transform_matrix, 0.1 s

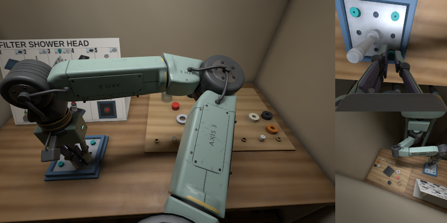R 492 225 56, 0 0 -100, 9 -100 0, 13. Base. Head -3 43. Camera 238 -4 464, 72 -4 -69, -5 -100 0
matrix: 0.996 0.093 -0.004 0.492 0.093 -0.996 0.001 0.225 -0.004 -0.001 -1.000 0.056; gripper: 0.013
base: 0.000 0.000 0.000
head: -0.050 0.759

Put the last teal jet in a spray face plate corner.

matrix: 0.996 0.092 -0.004 0.492 0.092 -0.996 0.000 0.225 -0.003 -0.001 -1.000 0.053; gripper: 0.010
